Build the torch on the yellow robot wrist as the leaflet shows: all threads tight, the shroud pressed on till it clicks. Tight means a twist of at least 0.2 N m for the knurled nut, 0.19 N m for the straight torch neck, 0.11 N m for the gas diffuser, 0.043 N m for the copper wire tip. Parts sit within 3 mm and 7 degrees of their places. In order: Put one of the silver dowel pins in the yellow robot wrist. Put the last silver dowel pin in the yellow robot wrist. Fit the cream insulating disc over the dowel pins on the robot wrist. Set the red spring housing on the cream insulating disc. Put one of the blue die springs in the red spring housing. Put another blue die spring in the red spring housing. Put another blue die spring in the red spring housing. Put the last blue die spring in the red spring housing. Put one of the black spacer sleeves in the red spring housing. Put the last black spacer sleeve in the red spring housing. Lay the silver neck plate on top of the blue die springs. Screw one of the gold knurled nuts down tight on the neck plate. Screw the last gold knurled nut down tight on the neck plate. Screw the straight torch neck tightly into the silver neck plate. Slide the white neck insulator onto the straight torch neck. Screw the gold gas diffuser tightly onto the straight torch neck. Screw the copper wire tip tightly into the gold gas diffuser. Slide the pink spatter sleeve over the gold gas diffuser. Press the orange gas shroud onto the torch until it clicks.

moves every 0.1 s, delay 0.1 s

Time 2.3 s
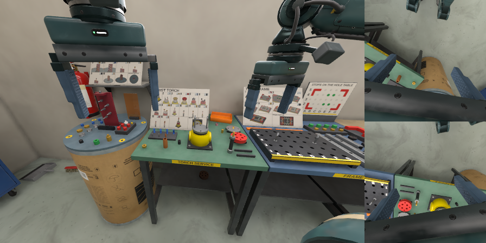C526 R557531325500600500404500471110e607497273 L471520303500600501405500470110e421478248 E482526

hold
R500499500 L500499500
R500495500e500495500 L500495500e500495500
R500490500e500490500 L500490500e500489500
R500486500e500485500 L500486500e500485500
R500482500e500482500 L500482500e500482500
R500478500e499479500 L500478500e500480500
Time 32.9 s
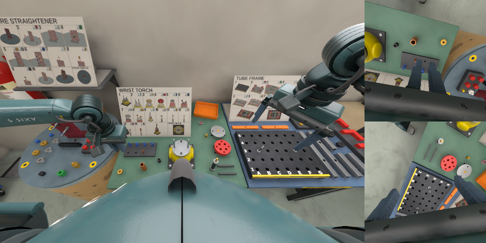C549 R566570301500600501438499578110e627541265 L438608309500600501400500500014e375530275 E500549

B501503527
B501504538
B501505548
B502507556
B502508564
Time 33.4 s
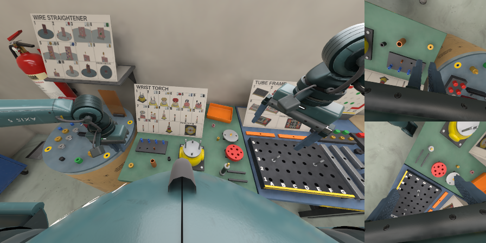C549 R566571301500600501438499578110e628541262 L438608309500600501400500500014e376530277 E500549

B502508569
B502508573
B502508575
B502509577
B502509576
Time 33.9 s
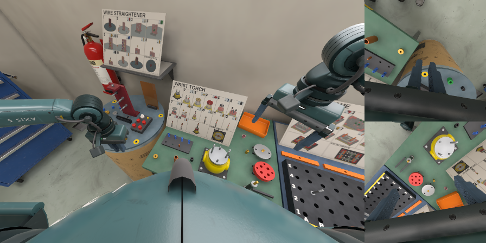C549 R566571301500600501438499578110e629541261 L438608309500600501400500500014e377530278 E500549

B502508573
B502508568
B501507562
B501506555
B501505546
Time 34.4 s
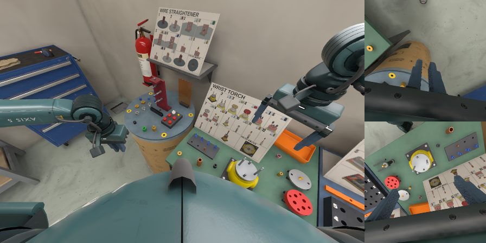C549 R566570300500600501438499578110e629541262 L438608309500600501400500500014e376530277 E500549

B501504536
B501503526
B501502515
B501501507
B501500508
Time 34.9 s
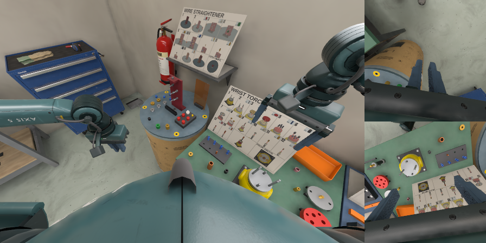C549 R566570301500600501438499578110e628541265 L438608309500600501400500500014e375530275 E500549

B502500518
B503501531
B505502542
B506502551
B507503559
